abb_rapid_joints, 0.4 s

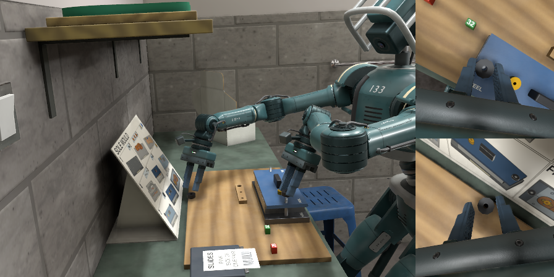R joints 75 22 -75 62 -104 66 -7, 644 -89 57, 30 30 -91, 71 -70 0, 34. L joints 87 33 -92 132 -116 100 115, 374 107 108, 40 13 -91, 30 -95 0, 27. Torso joints 342. Base. Camera 600 1147 547, -1 -97 -26, -100 3 -5
T_ROB_R: MoveAbsJ [74.8,21.6,-75.4,62.5,-103.7,66.2,-6.9], vmax, fine, tool0;
T_ROB_R: g_MoveTo 34.4;
T_ROB_L: MoveAbsJ [87.2,32.7,-92.0,132.4,-116.5,100.4,115.3], vmax, fine, tool0;
T_ROB_L: g_MoveTo 27.2;
Set_torso [342.2];
Set_base [0.0,0.0,0.0];

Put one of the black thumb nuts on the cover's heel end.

T_ROB_R: MoveAbsJ [74.4,21.4,-75.6,62.1,-103.9,65.7,-7.1], vmax, fine, tool0;
T_ROB_L: MoveAbsJ [87.1,32.6,-92.1,132.2,-116.7,100.3,115.2], vmax, fine, tool0;
T_ROB_L: g_MoveTo 19.3;
Set_base [0.1,0.0,0.0];
